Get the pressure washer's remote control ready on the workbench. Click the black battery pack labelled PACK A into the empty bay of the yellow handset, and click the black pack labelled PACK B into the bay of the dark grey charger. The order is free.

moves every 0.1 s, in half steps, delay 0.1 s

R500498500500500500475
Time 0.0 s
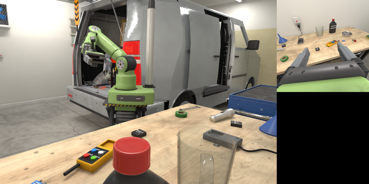C511 R453517471545523413413487452094e421473577

R510502490499494508500
R524510475495484521500
R538518457492474533500
R552524442487466544500
R565528436486460552500
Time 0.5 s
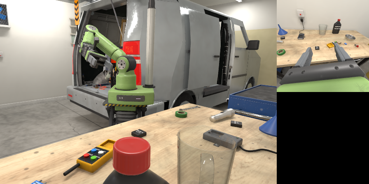C511 R459520464552527419425470441069e418473569

R570530437484456556500
R574530439483456555500
R578532441480454554500
R583530444479454553500e521496386
R587530449476454549500e532496390
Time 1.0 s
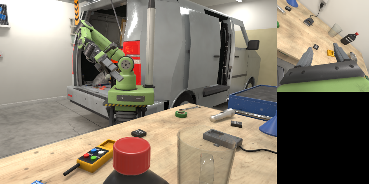C511 R479529447564545438478433429069e416471538

R593530455474452549500e544494391
R599530460473452547500
R607530467471450546500
R612530473469450542500
R615530481468450541500
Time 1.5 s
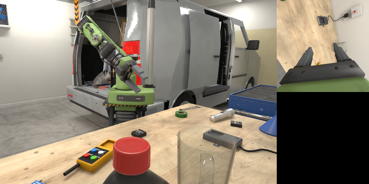C511 R506537436566560455539421453069e429470509

R618530486467450539500
R620528495467448536500
R622528501469448535500e597512437
R619528507468450534500
R621528516465452530500
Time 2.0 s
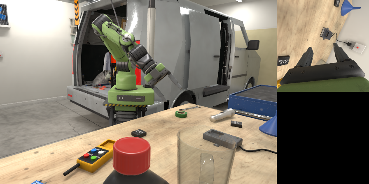C511 R538546433563570466575435505069e454472489

R619526524466452528500
R618524530466452528500
R616524537467452526500
R613522544468454524500
R611522548466454522500e606524502
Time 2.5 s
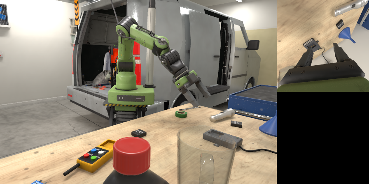C511 R571554440558576471574464557069e484475481

R611520548466454522500
R610524546470456520500
R605526540475462516500
R592530525481474511500
R579534510488484507500
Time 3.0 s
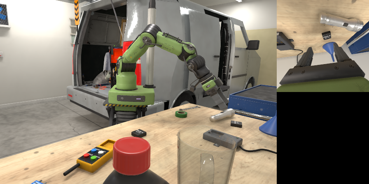C511 R601561451556579473549495587069e512482485

R559534499
R545530494498498501500
R527518493
R510506497
R500500500
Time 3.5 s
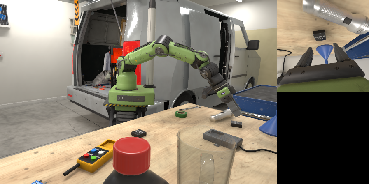C511 R614569451555579473544500590069e528494489

hold
hold
R500496503
hold
R498500501
R499518496500502500500
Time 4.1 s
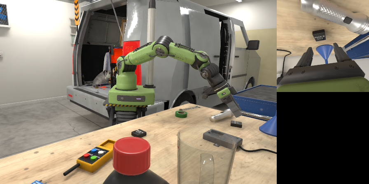C511 R614570451555579473544500590069e528495489

R501536492500504500500
R502540493
R500532497
R498518501
hold
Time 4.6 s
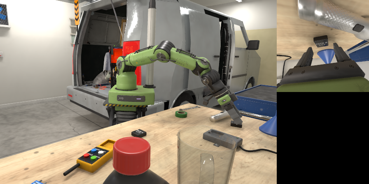C511 R615578449554579472546500589069e531501489

R497498502
hold
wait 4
R496494505
hold
hold
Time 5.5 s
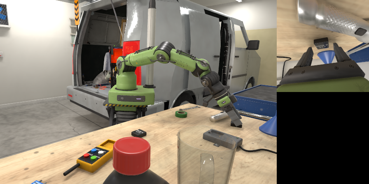C511 R615579449554579472546500589069e531502488

R497496502
hold
R498496501499500498460
R498496501499500498460
R497498502500500500460
hold
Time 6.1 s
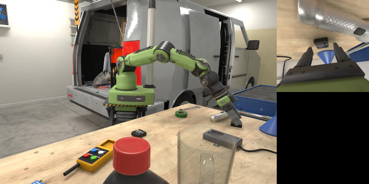C511 R615578449555579472546500589068e530502488

R498496504500500500460
R498496504500500500460
R498494501500500500490
R494480499500500500490
R492460496500502500490
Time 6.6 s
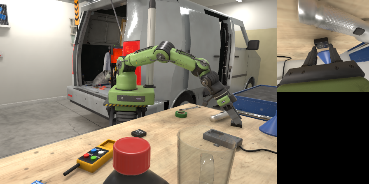C511 R615578449555579472546500589040e530501488

R479438485500504500500
R467426475500508500500
R448434456500512500500
R431452439500516500500e456472480
R419468426500520500500e451484474
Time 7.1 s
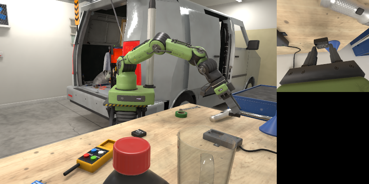C511 R606563441552579468552500585040e524491488

R416478422500522500500
R415490424500522500500
R415496424497522500500
R418508428497520500500
R427522437500516500500
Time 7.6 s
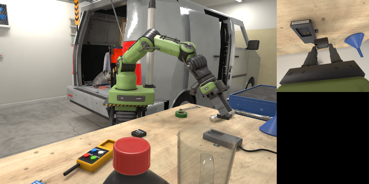C511 R584560420545579458568500573040e512488481

R448532456500510500500
R471538477500506500500
R487528492
R494514499
R497504502
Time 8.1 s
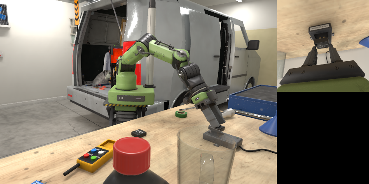C511 R575569411542579455573500568040e507494477

hold
hold
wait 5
R499500506
R500506507
R502508506
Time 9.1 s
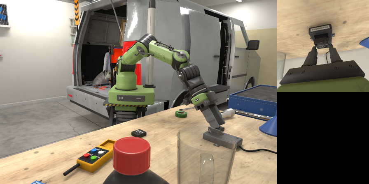C511 R575569411542579455573500568040e507494477

R500508503
R497508502
R497512502
R497518502
R497526502500502500500
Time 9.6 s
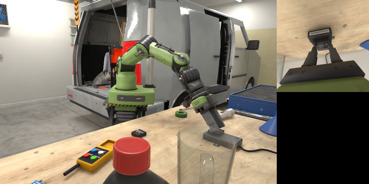C511 R575573412542579455573500568040e508496476

R498534504
R500540503
R500536503
R498536504
R498524504
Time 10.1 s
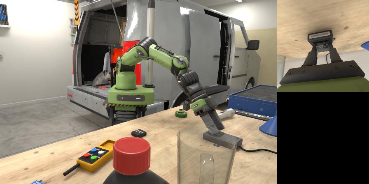C511 R575575412543577453574500567041e508498475

R498510504
R498498504
R498490504
hold
R498494504
